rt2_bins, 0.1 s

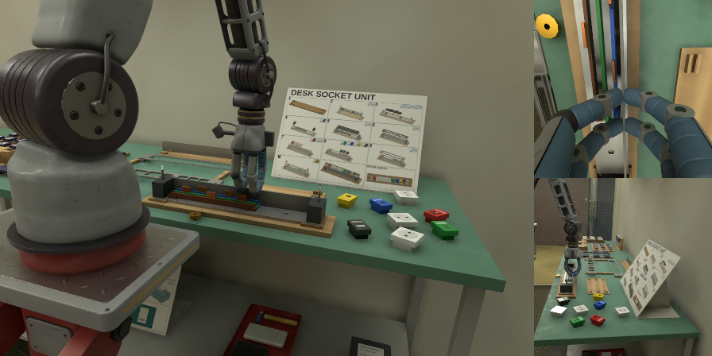R 647 -116 59, 0 1 -100, 100 0 0, 0, tips 18 -6 145, 18 7 146, -18 7 145, -18 -6 145. Base. Camera -65 -368 322, 91 27 -30, 30 -95 4

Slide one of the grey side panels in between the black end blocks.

0 128 128 128 128 128 128 255 128 123 130 128 134 130 128 134 130 128 122 130 128 128 128
